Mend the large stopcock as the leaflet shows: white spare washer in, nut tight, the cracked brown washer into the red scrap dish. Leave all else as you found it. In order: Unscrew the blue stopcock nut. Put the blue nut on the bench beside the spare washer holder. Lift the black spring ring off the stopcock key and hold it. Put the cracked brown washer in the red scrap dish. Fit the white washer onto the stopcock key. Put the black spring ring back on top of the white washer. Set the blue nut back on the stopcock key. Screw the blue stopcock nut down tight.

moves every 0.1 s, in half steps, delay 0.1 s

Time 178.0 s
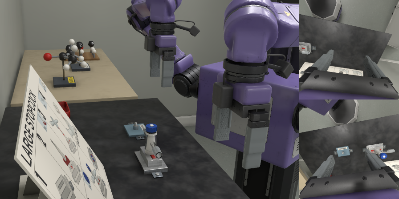C518 R510563492500600500529500404094e494525572 L540566391500600500528500404094e612520433

hold
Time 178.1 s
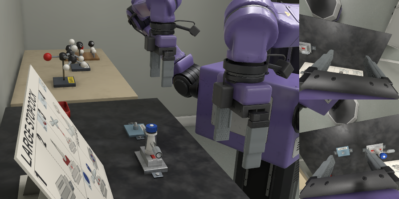C518 R510563492500600500529500404094e494525572 L540566391500600500528500404094e612520433

done
